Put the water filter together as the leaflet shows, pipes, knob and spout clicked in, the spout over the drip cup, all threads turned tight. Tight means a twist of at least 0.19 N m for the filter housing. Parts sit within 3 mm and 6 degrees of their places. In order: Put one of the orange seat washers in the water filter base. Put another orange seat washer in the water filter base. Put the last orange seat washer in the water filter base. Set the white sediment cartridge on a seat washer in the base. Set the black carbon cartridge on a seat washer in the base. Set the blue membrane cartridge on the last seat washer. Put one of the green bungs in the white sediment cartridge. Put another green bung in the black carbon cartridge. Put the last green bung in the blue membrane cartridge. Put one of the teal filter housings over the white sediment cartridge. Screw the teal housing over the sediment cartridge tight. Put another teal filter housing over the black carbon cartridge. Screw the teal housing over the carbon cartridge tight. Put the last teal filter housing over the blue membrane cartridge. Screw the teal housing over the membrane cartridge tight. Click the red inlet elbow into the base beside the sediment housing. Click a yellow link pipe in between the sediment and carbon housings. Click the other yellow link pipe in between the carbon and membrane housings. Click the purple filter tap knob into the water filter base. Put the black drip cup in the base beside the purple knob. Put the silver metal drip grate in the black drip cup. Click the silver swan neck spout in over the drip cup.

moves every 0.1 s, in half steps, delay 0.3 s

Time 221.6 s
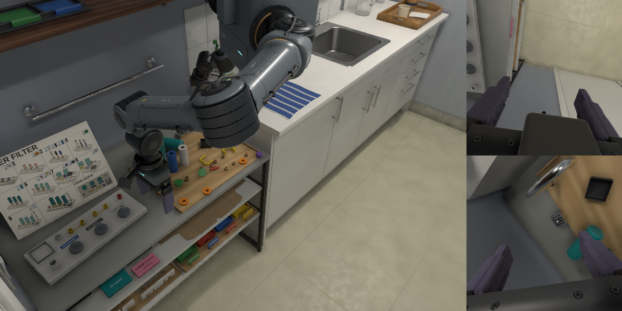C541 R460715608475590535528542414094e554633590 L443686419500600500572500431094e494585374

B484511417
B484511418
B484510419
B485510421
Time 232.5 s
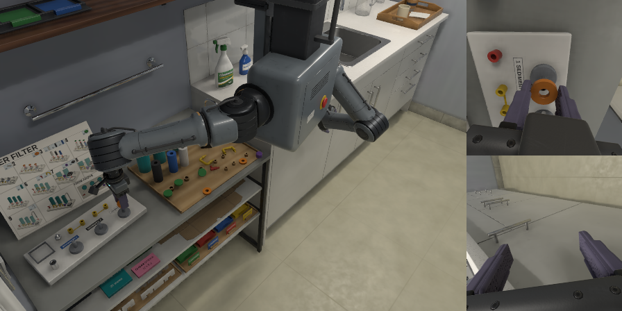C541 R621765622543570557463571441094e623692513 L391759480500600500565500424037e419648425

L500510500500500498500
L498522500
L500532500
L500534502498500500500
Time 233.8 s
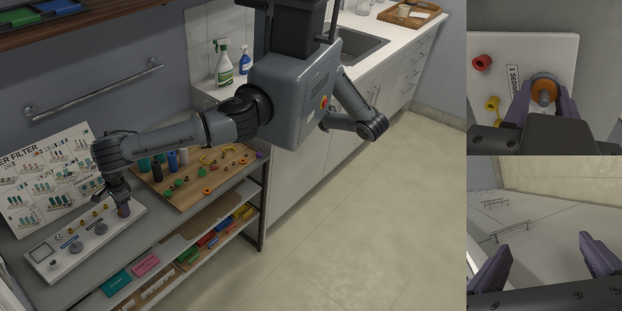C541 R621765622543570557463571441094e623692513 L391769480501600499565499424037e418653430

hold
hold
hold
hold
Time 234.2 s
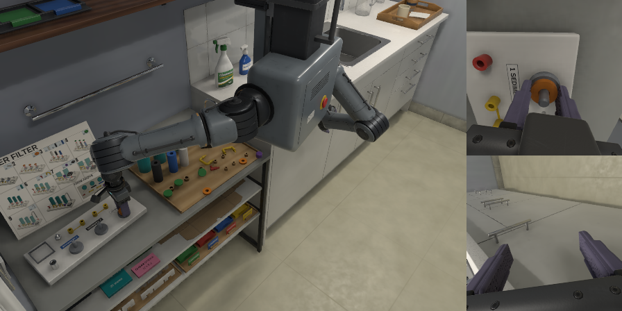C541 R621765622543570557463571441094e623692513 L391769480501600500565500424037e419653429

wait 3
L506478503500498500500
L519458508
L548468522500494500500
L579492534498490500500
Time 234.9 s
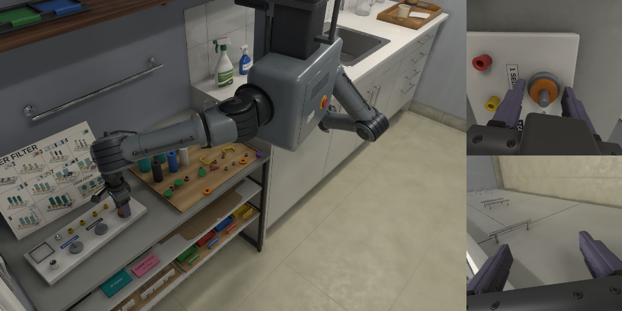C541 R621765622543570557463571441094e623692513 L391769480501600500565500424054e419653429

L594504541500488500500e497508514
L596506542500488500500e496506520
L594506541500488500500
L594506541500488500500
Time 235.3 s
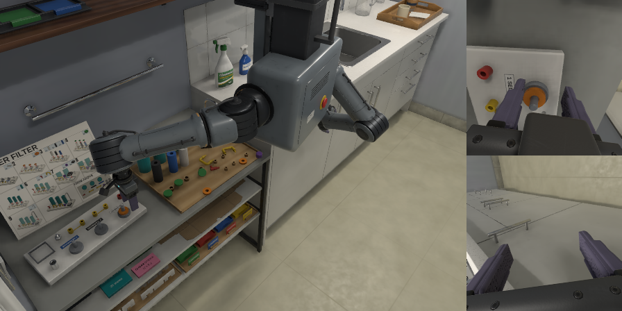C541 R621765622543570557463571440094e623692513 L401763484500600500568500427054e419651427

L594508541500488500500
L594506541500488498500
L594506541500488498500
L592506541500488500500e499522558
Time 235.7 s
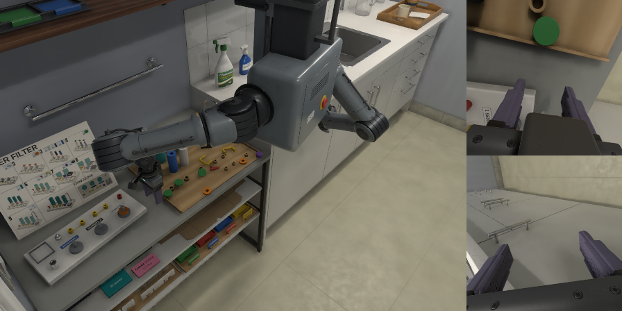C541 R621765622543570557463571441094e623693513 L422764493500600500575500434054e418654432

L594506541500488500500
L594506541500488500500
L592506541500490500500
L587506539502490500500
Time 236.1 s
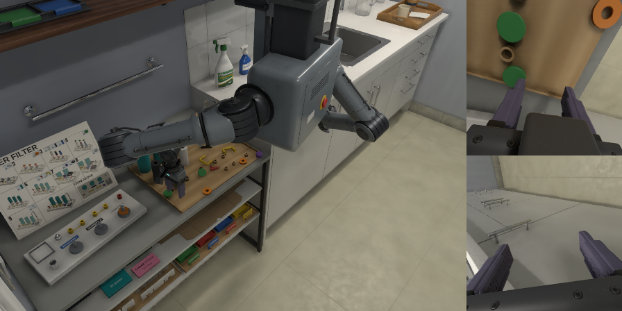C541 R621765622543570557463571441094e623693513 L442766502500600500581500441054e418659443

L573504532502490500500
L552504522500492500500e514516549
L527502512
hold
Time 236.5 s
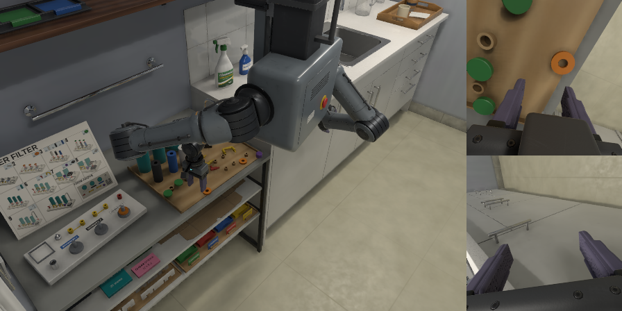C541 R621765622543570557463571441094e623693513 L462767511500600500585500448054e421667458

hold
hold
L498524498
L498548498500500498500
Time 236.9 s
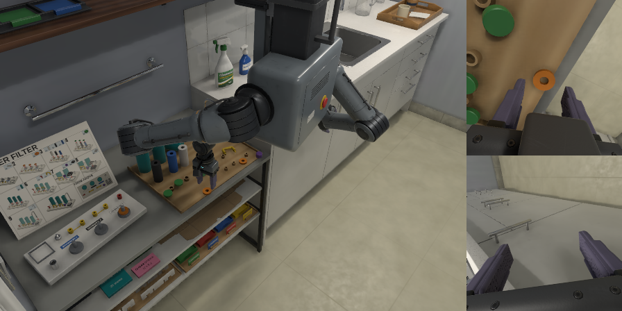C541 R621765622543570557463571441094e623693513 L470768514500600500587500451054e423669465

L500550498
L500536498
L500518500
L500506500
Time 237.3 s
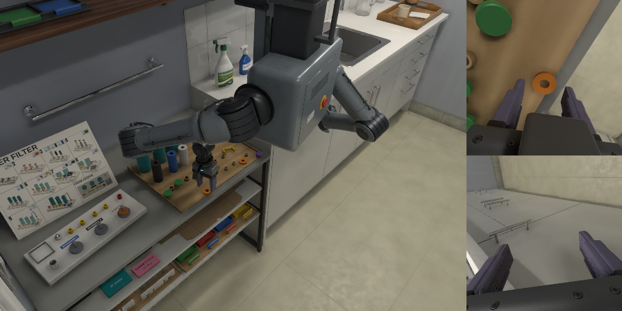C541 R621765622543570557463571441094e623693513 L469773513500600500587500451054e424672464

hold
L500500500500500500495
hold
hold
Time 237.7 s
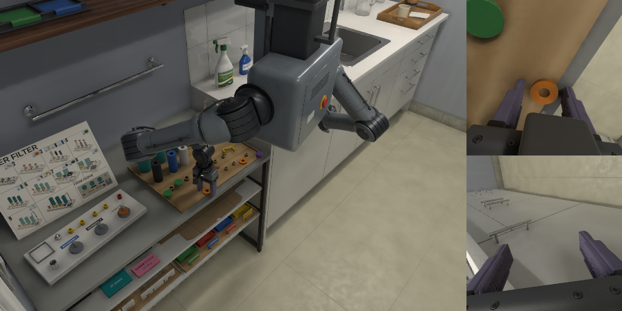C541 R621765622543570557463571441094e623692513 L469778513501600500587500451054e425675464

L500500500500500500495
hold
L500500500500500500495
hold
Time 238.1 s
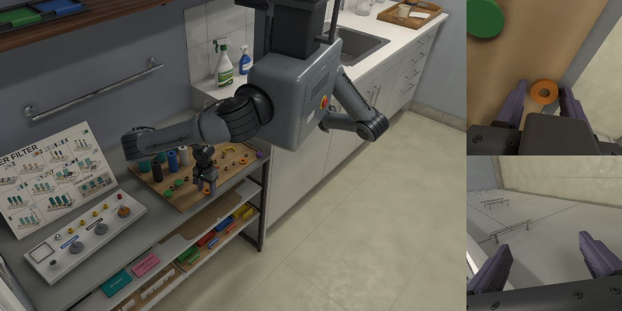C541 R621765622543570557463571441094e623693513 L469778513501600500587500451044e425675464

L500500500500500500495
hold
L500500500500500500495
hold
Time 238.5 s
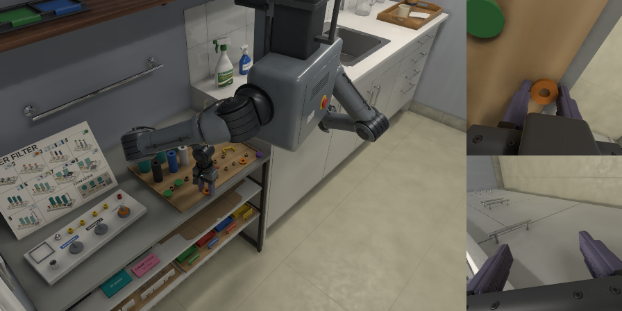C541 R621765622543570557463571441094e623693513 L469778513501600500587500451037e425675464

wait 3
L496474498
L485450493500496500500
L454454474500486502500e476460458
L424472456500476502500e476460428
L411482447500472500500e481464409
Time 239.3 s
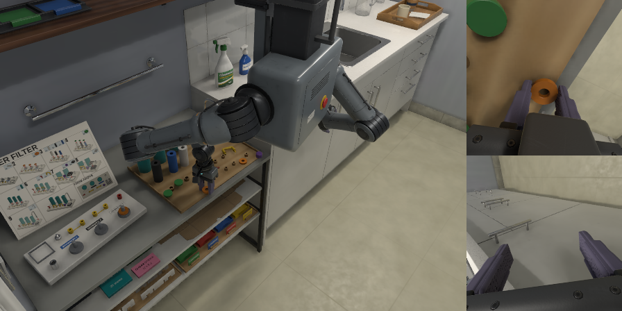C541 R621765622543570557463571441094e623693513 L469774513501600500587500451036e424674463

L409486447500472498500e489468409
L410486449500472500500e495468414
L407486447500470500500e501470420
L407488447500470500500e506474427
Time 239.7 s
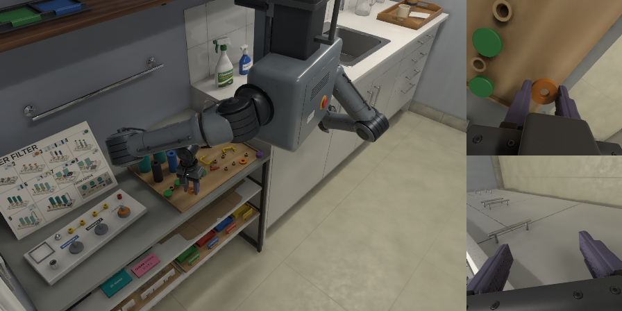C541 R621765622543570557463571440094e623693513 L452768503500600500595500468036e419665449

L407488447500472500500e509476435
L409486447500472500500e510476445
L409486447500470500500
L407486447500470502500
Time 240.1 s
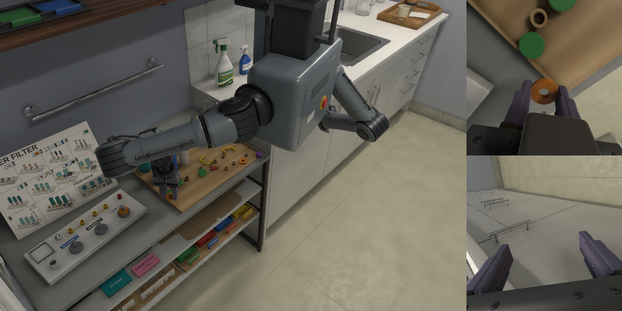C541 R621765622543570557463571440094e623693513 L435765494500600500599500487036e419659431

L407486447498472502500
L409486447498472500500
L410488449500472500500
L409488447500472500500e503486488
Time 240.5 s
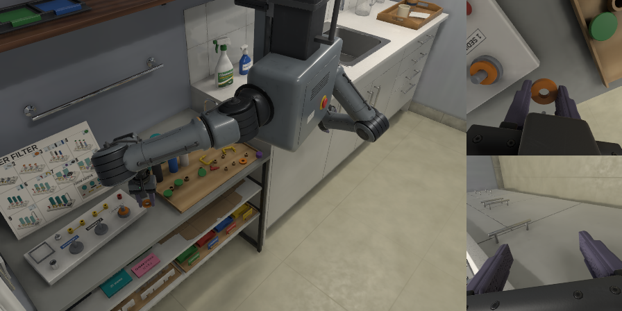C541 R621765622543570557463571440094e623693513 L412762481500600500599500512036e422654419

L410486449500470500500e500486496
L408486449500470502500e498490502
L414490451500474502500
L435504463500480500500
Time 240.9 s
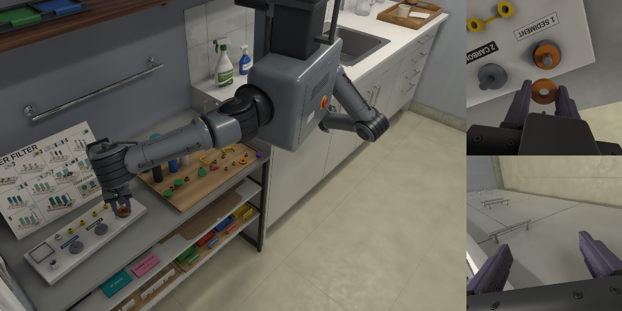C541 R621765622543570557463571440094e623693513 L392759469500600500594500533036e423652415

L460518477498488500500
L483516491498494502500
L496506496
L500500498500500500500
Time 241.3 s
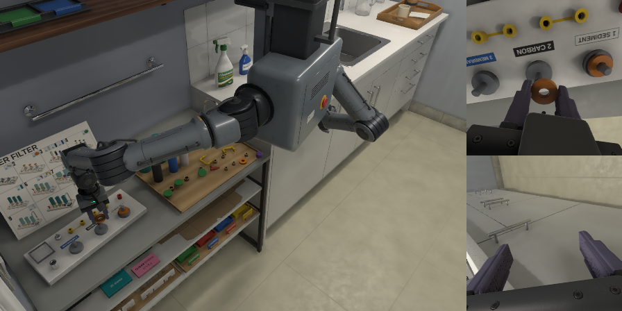C541 R621765622543570557463571440094e623692513 L375758460500600500587500550036e422651417

hold
L500502502
L502512502
L502522500502500498500
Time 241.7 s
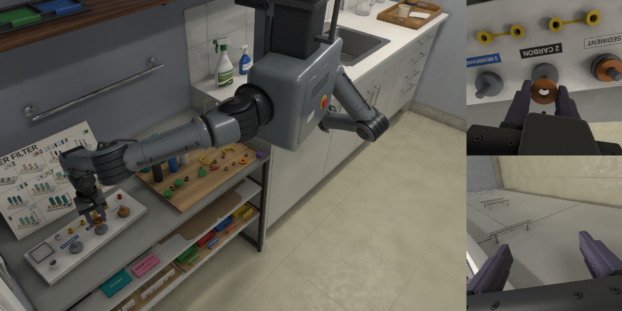C541 R621765622543570557463571441094e623692513 L374760459500600500586500551036e422652418

L502530500
L500534500
L500532500
L500524500
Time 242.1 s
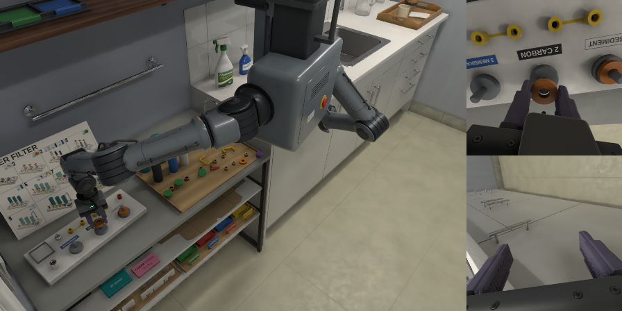C541 R621765622543570557463571441094e623692513 L374763459501600501586499551036e422653419

L500514500
L500504498
hold
hold
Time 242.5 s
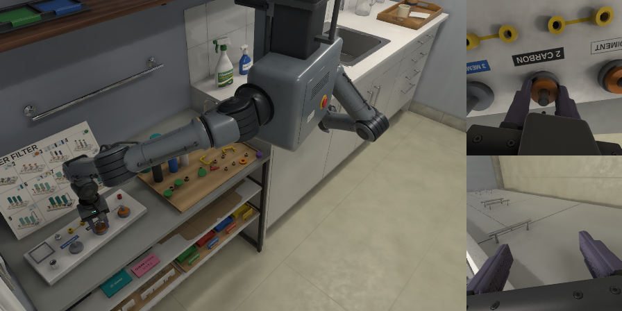C541 R621765622543570557463571441094e623692513 L374769459501600501586499551036e421657421

L500500500500500500518
hold
hold
hold
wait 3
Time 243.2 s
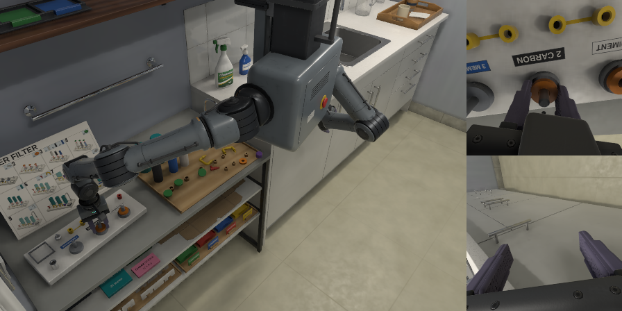C541 R621765622543570557463571441094e623692513 L374769459500600501586499551039e422657421

hold
L502474502500502500500
L509446507500506500500
L530438522500510500500
L556448542500514500500
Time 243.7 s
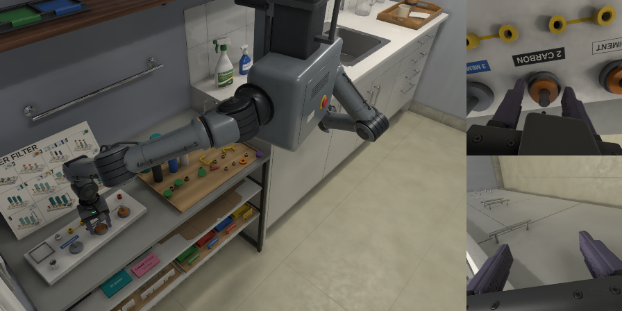C541 R621765622543570557463571441094e623692513 L374769459500600501586499551054e422657422

L575472556500518500500e499482492
L583496563500518498500
L586508565500518498500
L586510565500520500500
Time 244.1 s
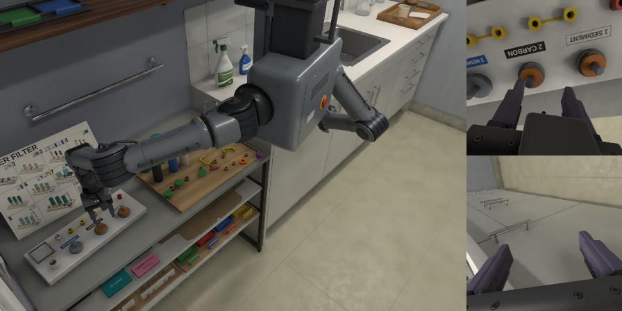C541 R621765622543570557463571440094e623692513 L381757464500600501590500544054e423651416

L586508565500520500500
L586508565500518500500e487508539
L586508567500518500500
L584508565500518500500
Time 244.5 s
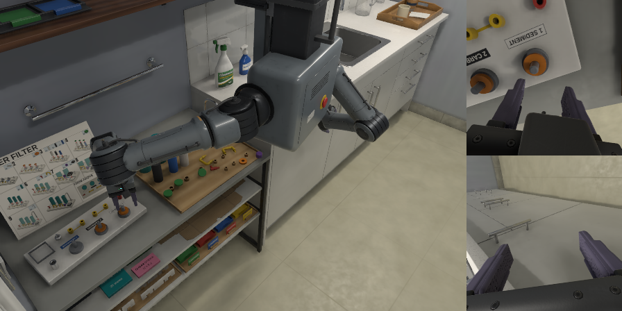C541 R621765622543570557463571441094e623692513 L399758478500600500595500531054e422652418

L586508565500518498500
L586508565500518498500
L584508565500518500500
L586508565500518500500e496520577
